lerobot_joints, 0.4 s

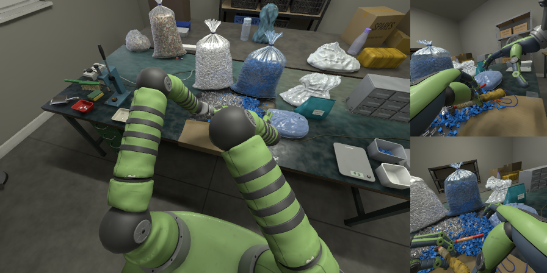R joints -59 75 -63 116 164 41 -73, 711 -47 155, 44 54 -72, 84 -54 10, 118, tips 15 -50 124, 23 134 127, 6 134 127. L joints -2 58 -11 89 -91 -50 61, 713 53 112, -1 -58 -81, -68 60 -42, 13, tips 16 -53 143, 25 -80 145, 6 -83 146. Torso joints 482. Camera 46 22 837, 58 17 -79, 28 -96 0
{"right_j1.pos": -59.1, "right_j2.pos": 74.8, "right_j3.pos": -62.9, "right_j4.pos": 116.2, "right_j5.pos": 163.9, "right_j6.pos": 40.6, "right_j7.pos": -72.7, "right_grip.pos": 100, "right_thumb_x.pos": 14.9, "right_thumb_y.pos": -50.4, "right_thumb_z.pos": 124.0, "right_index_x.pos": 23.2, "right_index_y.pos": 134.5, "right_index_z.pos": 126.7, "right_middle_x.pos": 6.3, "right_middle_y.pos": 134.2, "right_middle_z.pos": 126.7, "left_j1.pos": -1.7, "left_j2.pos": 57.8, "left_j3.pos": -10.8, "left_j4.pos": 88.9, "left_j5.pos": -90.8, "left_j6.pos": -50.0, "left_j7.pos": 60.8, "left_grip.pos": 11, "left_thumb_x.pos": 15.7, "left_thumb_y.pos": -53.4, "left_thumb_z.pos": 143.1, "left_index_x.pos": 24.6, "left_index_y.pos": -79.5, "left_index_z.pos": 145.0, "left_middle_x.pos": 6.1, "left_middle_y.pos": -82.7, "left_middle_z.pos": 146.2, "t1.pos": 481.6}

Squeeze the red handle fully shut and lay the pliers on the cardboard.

{"right_j1.pos": -59.4, "right_j2.pos": 78.1, "right_j3.pos": -63.2, "right_j4.pos": 113.9, "right_j5.pos": 164.8, "right_j6.pos": 39.9, "right_j7.pos": -70.7, "right_grip.pos": 100, "right_thumb_x.pos": 14.9, "right_thumb_y.pos": -42.4, "right_thumb_z.pos": 133.0, "right_index_x.pos": 23.2, "right_index_y.pos": 124.5, "right_index_z.pos": 135.7, "right_middle_x.pos": 6.3, "right_middle_y.pos": 124.3, "right_middle_z.pos": 135.7, "left_j1.pos": 0.1, "left_j2.pos": 58.0, "left_j3.pos": -9.2, "left_j4.pos": 90.1, "left_j5.pos": -87.5, "left_j6.pos": -51.4, "left_j7.pos": 53.8, "left_grip.pos": 0, "left_thumb_x.pos": 16.9, "left_thumb_y.pos": -67.5, "left_thumb_z.pos": 139.2, "left_index_x.pos": 23.9, "left_index_y.pos": -71.2, "left_index_z.pos": 143.8, "left_middle_x.pos": 6.3, "left_middle_y.pos": -77.0, "left_middle_z.pos": 144.9, "t1.pos": 481.8}
